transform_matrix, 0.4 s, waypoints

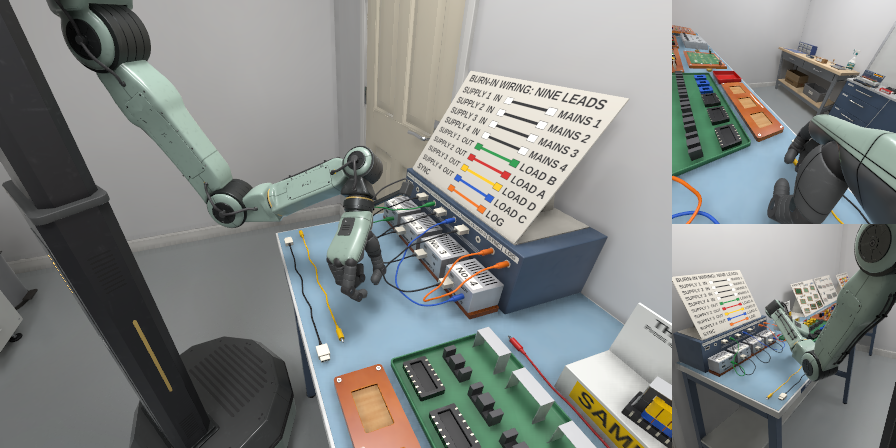R 206 -554 75, 2 -36 -93, -100 -1 -2, 14, tips 22 33 129, 23 80 131, 7 53 90, -13 48 79. Base. Camera -209 -826 547, 64 55 -53, 63 -77 -4
matrix: 0.004 -1.000 0.023 0.206 -0.933 -0.012 -0.358 -0.554 0.359 -0.020 -0.933 0.075; gripper: 0.014; thumb: 0.022 0.033 0.129; index: 0.023 0.080 0.131; middle: 0.007 0.053 0.090; ring: -0.013 0.048 0.079
base: 0.000 0.000 0.000

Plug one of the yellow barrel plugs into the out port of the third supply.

matrix: -0.218 -0.972 -0.086 0.137 -0.907 0.234 -0.350 -0.528 0.360 0.002 -0.933 0.031; index: 0.022 0.080 0.130; ring: -0.013 0.048 0.080
